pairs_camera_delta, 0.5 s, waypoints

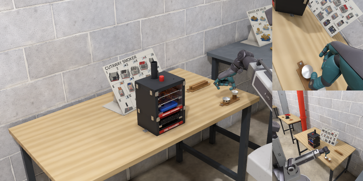R 511 -4 2039, 11 91 40, -91 -7 40, 30, tips 15 14 108, 15 82 109, 6 36 87, -9 31 78, -18 32 70. Base. Camera 959, -6 -91 -41

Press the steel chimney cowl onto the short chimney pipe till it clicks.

position x=+23 y=+24 z=+10 rotation rx=-0.3 ry=+0.2 rz=-0.3 grip=-1 thumb thumb_x=+0 thumb_y=-1 thumb_z=+0 middle middle_x=+0 middle_y=+0 middle_z=+0 ring ring_x=+0 ring_y=+0 ring_z=+0 little little_x=+0 little_y=+0 little_z=+0 | base forward=+0 left=+0 turn_left=+0.0
